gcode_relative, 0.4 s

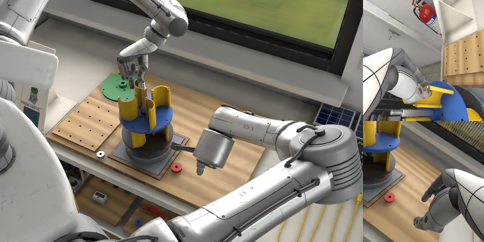R 539 104 139, -10 15 -98, 83 56 0, 23, tips 14 24 134, 16 78 136, 7 46 80, -11 43 71. L 505 387 249, -20 -26 -95, 85 -52 -4, 0, tips 17 -39 135, 18 -55 136, 7 -48 67, -11 -47 60. Camera 39 -471 1086, 42 56 -72, 80 -60 0

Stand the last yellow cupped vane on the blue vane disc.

T1 G91 G1 X0.0 Y0.0 Z0.0 A0.0 B0.0 C0.0 S22.3
T2 G91 G1 X-0.5 Y0.0 Z2.8 A0.0 B0.0 C0.0 S7.8
T2 M100 (thumb) -1.5 8.9 -0.1
T2 M100 (index) -1.9 -15.7 0.2
T2 M100 (middle) 0.0 1.0 6.1
T2 M100 (ring) 0.0 2.1 5.0
